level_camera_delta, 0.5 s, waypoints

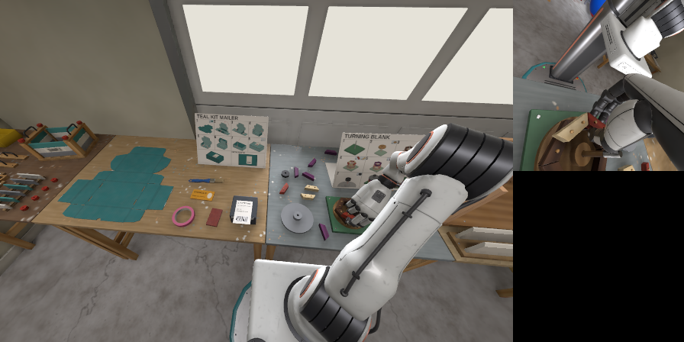R 429 715 347, -17 98 12, -62 -1 -78, 18, tips 21 47 176, 34 85 178, 9 87 178, -15 61 79, -31 60 72. Base. Camera 799, 0 76 65, 100 0 0

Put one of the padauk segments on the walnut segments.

R500504500500500500504t500498500i500502500m500503500r500500500l501500500 B500500500
